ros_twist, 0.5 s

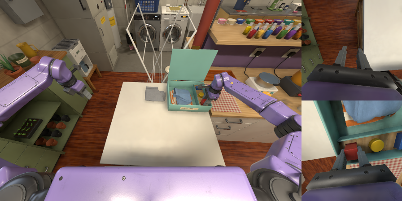R 540 -399 83, 0 0 -100, 100 -5 0, 35. L 479 373 229, 13 -4 -99, -31 -95 -1, 33. Base. Head 0 55. Camera 122 0 687, 57 0 -82, 0 -100 0

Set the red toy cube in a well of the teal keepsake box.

right_twist: {linear: {x: 0.001, y: 0.000, z: -0.027}, angular: {x: 0.00, y: 0.00, z: 0.00}}
right_gripper: {position: 0.000}
left_twist: {linear: {x: 0.000, y: 0.000, z: 0.000}, angular: {x: 0.00, y: 0.00, z: 0.00}}
left_gripper: {position: 0.033}
cmd_vel: {linear: {x: 0.000, y: 0.000}, angular: {z: 0.000}}
head: {pan: 0.00, tilt: 0.00}
